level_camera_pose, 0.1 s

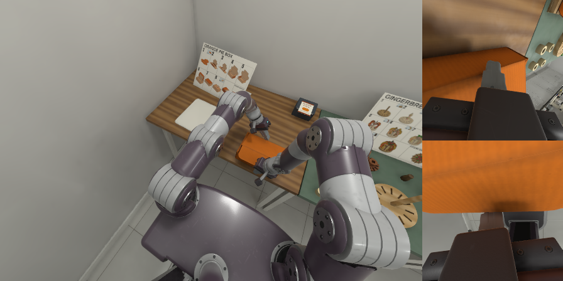R 226 756 303, -18 95 25, 83 28 -49, 0. L 313 749 500, 56 76 -32, 66 -65 -39, 0. Base. Camera 839, 0 84 54, 100 0 0
R557689326482595525583528451000 L578687375556576468566435461000 B500500500

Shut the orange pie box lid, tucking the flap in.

R559687330482595525582529451000 L578688374556577468566436461000
